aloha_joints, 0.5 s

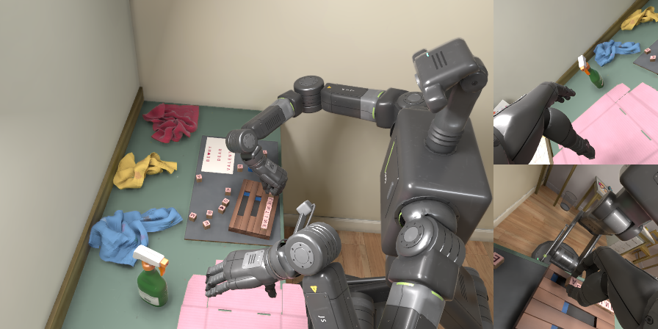R joints 77 28 -85 89 109 -103 -115, 372 -114 55, -4 0 -100, -100 2 4, 5, tips 16 32 124, 16 60 126, 7 45 63, -10 42 56, -22 42 51. L joints 36 68 6 132 73 -103 37, 377 350 276, 0 0 -100, -100 0 0, 96, tips 15 12 123, 21 -106 124, 4 -106 125, -13 -107 122, -28 -104 102. Torso joints 239. Base. Camera 337 762 1014, 10 -71 -70, -97 -22 8
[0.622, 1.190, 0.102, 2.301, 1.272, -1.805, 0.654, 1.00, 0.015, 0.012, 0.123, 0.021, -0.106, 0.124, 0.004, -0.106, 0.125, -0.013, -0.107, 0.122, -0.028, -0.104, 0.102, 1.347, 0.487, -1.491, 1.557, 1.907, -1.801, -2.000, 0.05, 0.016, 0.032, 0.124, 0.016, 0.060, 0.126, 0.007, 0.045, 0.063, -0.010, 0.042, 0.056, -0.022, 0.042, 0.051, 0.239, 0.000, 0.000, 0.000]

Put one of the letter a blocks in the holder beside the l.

[0.622, 1.190, 0.102, 2.301, 1.272, -1.805, 0.654, 1.00, 0.015, 0.012, 0.123, 0.021, -0.106, 0.124, 0.004, -0.106, 0.125, -0.013, -0.107, 0.122, -0.028, -0.104, 0.102, 1.332, 0.478, -1.497, 1.542, 1.890, -1.791, -2.012, 0.00, 0.017, 0.044, 0.120, 0.018, 0.047, 0.121, 0.007, 0.045, 0.063, -0.010, 0.043, 0.056, -0.021, 0.042, 0.050, 0.239, 0.000, 0.000, 0.000]
